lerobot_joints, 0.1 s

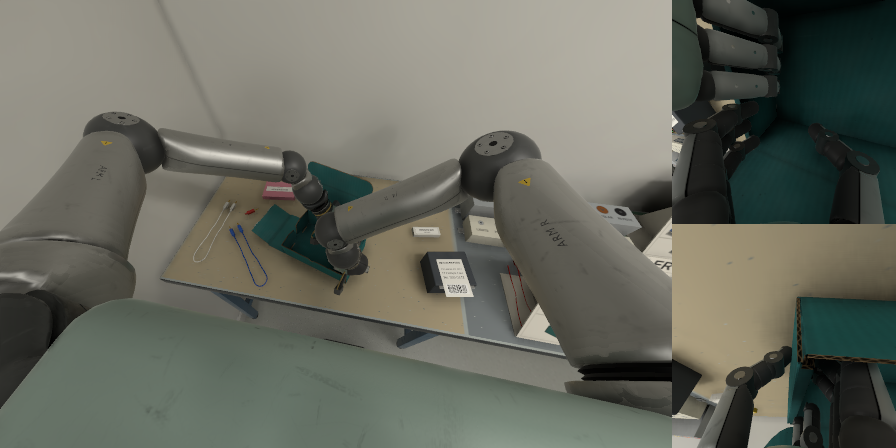R joints 89 -7 -123 102 -73 -20 121, 414 5 31, 28 -16 -95, 20 97 -11, 4, tips 0 3 142, 23 27 145, 0 24 146, -23 22 145. L joints 85 36 -113 101 -42 6 41, 487 53 68, -3 -46 -89, 37 82 -44, 66, tips 0 38 145, 23 -37 146, 0 -46 145, -23 -36 146. Torso joints 807. Base. Head 11 56. Camera 119 14 702, 55 11 -83, 19 -98 0
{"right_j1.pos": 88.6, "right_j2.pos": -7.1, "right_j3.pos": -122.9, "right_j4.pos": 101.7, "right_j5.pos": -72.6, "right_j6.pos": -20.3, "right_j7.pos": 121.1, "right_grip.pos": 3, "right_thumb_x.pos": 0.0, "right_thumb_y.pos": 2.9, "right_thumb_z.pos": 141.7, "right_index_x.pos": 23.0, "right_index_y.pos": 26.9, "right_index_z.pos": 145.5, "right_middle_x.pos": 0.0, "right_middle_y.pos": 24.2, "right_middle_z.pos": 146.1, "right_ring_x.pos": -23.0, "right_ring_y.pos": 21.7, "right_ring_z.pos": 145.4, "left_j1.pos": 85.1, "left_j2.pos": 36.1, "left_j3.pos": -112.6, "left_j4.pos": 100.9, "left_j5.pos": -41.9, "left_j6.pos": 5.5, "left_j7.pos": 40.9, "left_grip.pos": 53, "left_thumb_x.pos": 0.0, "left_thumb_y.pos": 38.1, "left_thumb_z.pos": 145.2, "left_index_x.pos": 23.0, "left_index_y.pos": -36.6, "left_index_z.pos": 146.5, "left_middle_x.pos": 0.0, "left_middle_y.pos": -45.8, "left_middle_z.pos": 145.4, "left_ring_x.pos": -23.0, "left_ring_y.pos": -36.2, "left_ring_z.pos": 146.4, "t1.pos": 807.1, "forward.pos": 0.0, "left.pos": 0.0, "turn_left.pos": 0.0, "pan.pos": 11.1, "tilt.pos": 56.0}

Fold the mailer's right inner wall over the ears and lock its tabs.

{"right_j1.pos": 88.4, "right_j2.pos": -7.4, "right_j3.pos": -123.0, "right_j4.pos": 101.2, "right_j5.pos": -72.7, "right_j6.pos": -20.0, "right_j7.pos": 120.9, "right_grip.pos": 0, "right_thumb_x.pos": 0.0, "right_thumb_y.pos": 26.9, "right_thumb_z.pos": 124.4, "right_index_x.pos": 23.0, "right_index_y.pos": 13.4, "right_index_z.pos": 142.0, "right_middle_x.pos": 0.0, "right_middle_y.pos": 8.5, "right_middle_z.pos": 140.7, "right_ring_x.pos": -23.0, "right_ring_y.pos": 8.7, "right_ring_z.pos": 141.1, "left_j1.pos": 84.7, "left_j2.pos": 34.3, "left_j3.pos": -114.1, "left_j4.pos": 100.1, "left_j5.pos": -43.7, "left_j6.pos": 1.9, "left_j7.pos": 41.8, "left_grip.pos": 16, "left_thumb_x.pos": 0.0, "left_thumb_y.pos": 37.7, "left_thumb_z.pos": 145.2, "left_index_x.pos": 23.0, "left_index_y.pos": -36.2, "left_index_z.pos": 146.8, "left_middle_x.pos": 0.0, "left_middle_y.pos": 0.5, "left_middle_z.pos": 136.0, "left_ring_x.pos": -23.0, "left_ring_y.pos": -35.9, "left_ring_z.pos": 146.6, "t1.pos": 805.5, "forward.pos": 0.1, "left.pos": 0.1, "turn_left.pos": 0.0, "pan.pos": 11.1, "tilt.pos": 56.0}
